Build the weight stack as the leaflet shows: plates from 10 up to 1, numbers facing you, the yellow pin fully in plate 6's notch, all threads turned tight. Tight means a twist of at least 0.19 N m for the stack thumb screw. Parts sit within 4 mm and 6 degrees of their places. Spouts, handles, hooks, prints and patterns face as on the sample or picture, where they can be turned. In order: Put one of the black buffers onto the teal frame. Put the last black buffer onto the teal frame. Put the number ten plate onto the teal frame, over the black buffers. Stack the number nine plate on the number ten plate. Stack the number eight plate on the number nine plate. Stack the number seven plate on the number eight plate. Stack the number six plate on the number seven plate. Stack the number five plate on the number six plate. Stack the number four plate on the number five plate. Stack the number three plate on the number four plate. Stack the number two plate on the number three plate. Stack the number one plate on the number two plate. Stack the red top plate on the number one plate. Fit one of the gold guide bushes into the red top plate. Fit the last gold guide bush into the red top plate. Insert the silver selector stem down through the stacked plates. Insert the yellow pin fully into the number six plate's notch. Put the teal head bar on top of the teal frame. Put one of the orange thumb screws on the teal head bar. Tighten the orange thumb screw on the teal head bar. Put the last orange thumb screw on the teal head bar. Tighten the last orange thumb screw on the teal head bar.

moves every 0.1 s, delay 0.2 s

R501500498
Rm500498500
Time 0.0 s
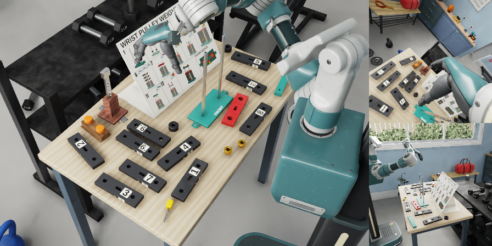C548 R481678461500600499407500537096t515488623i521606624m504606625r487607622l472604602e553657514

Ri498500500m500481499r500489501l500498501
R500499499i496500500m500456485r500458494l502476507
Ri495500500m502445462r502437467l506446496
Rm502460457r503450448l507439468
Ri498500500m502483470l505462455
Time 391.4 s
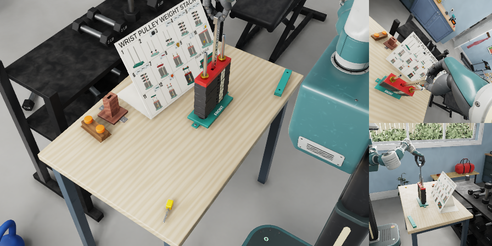C548 R523676515505599514417496556011t515532624i524557625m507557625r490543556l478542551e612646533

R501503498
R501503498
R500503498
hold
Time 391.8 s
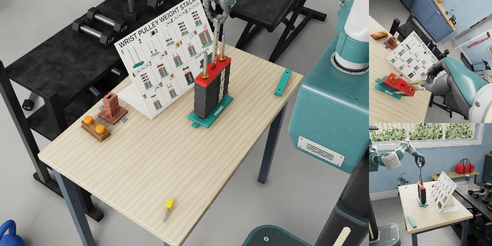C548 R523678515505599515417496556011t515532624i524557625m507557625r490543556l478542551e613647533

hold
hold
R500509498
R499521498
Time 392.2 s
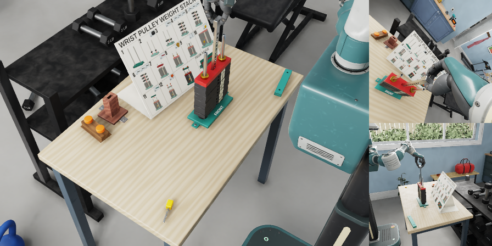C548 R523679515505599514417496556011t515532624i524557625m507557625r490543556l478542551e613647533

R498531498t503521492m499489494e504508500
R498534498
R499539498
R500543498
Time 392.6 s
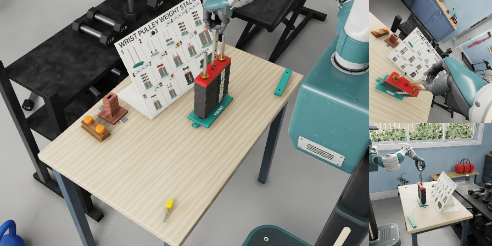C548 R522690515506599514417497556011t516532624i524558625m507557625r490543556l478542551e613651533

R501545498
R501544498
R500539499
R500533499e500511499
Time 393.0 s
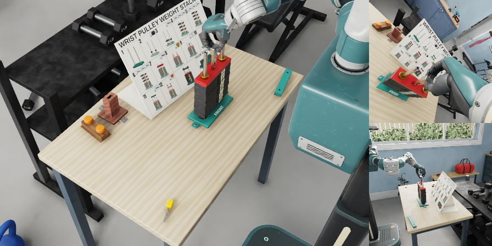C548 R522709515506599514417497556011t516532624i524558625m507558625r490543556l478542551e614658533

R500524498e501506500
R500516498e501504500
R500508498
hold
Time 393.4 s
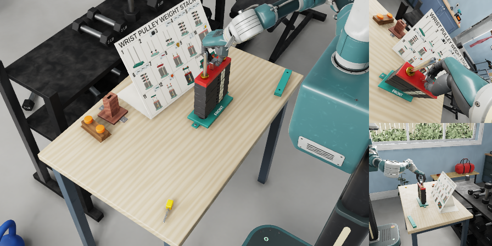C548 R522720515505599514417497556011t516532624i524558625m507557625r490543556l478542551e613662533

hold
Rt501516495i498494498m499491496
Rt500505499i499498500m500497499
Rt500499500i500501500m500501500
Ri501501500m500501500
Rt500499500i501502500m500502500
